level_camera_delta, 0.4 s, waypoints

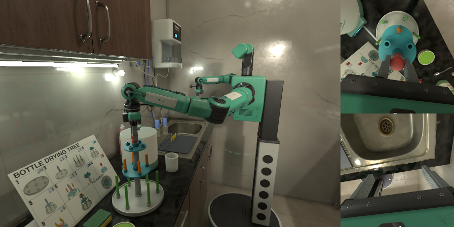R 293 320 1885, 0 100 0, 35 0 94, 110. L -167 293 778, 0 100 0, 36 0 -93, 30. Base. Camera 609, 0 23 97, 100 2 0

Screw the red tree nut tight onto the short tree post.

R500500500500500500500 L500502500500500500515 B500500500
